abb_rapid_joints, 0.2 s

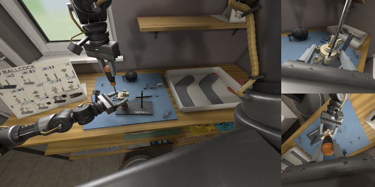R joints 146 -8 -129 91 -39 55 -131, 475 15 1153, 0 -1 -100, 56 83 -1, 28. L joints 60 39 -90 125 2 -26 -117, 488 -9 966, 46 -86 -22, -88 -47 0, 72. Torso joints 706. Base. Head -16 50. Camera 124 -21 1398, 62 -18 -76, -28 -96 0
T_ROB_R: MoveAbsJ [145.9,-8.2,-128.9,90.9,-38.9,54.7,-131.0], vmax, fine, tool0;
T_ROB_R: g_MoveTo 28.5;
T_ROB_L: MoveAbsJ [60.2,39.2,-89.6,124.5,2.0,-26.0,-116.7], vmax, fine, tool0;
T_ROB_L: g_MoveTo 71.9;
Set_torso [706.0];
Set_base [0.0,0.0,0.0];
Set_head [-16.0,49.6];

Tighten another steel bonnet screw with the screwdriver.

T_ROB_R: MoveAbsJ [145.6,-8.3,-128.9,90.7,-39.1,54.6,-130.4], vmax, fine, tool0;
T_ROB_R: g_MoveTo 0.4;
T_ROB_L: MoveAbsJ [60.2,39.2,-89.7,124.4,1.8,-26.1,-116.7], vmax, fine, tool0;
T_ROB_L: g_MoveTo 61.9;
